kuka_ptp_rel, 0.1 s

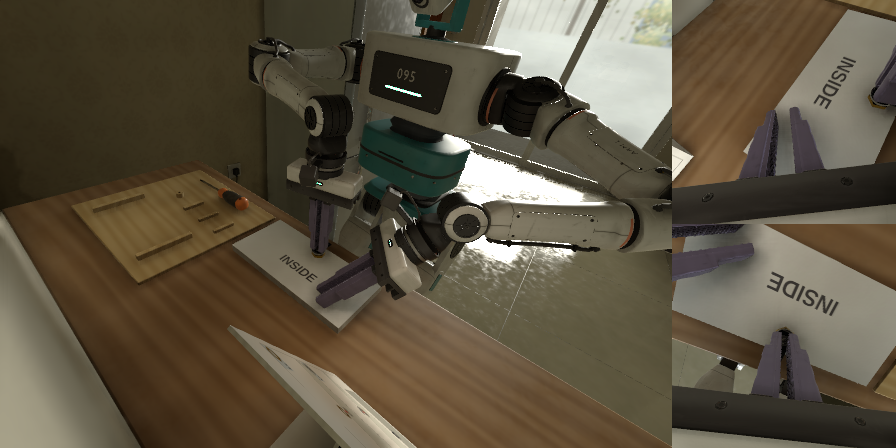R joints 90 -1 -95 78 -87 86 56, 430 70 48, -3 -1 -100, 37 -93 -1, 8. L joints 62 67 -79 119 -117 38 14, 502 171 34, 51 -48 -71, -69 -73 0, 16. Torso joints 305. Base. Camera 773 419 438, -61 -55 -57, -72 68 11

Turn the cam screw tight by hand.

R: PTP_REL {A1 0.11, A2 -0.01, A3 -0.15, A4 0.04, A5 0.10, A6 -0.13, A7 12.10}
R: GRIP(5.2)
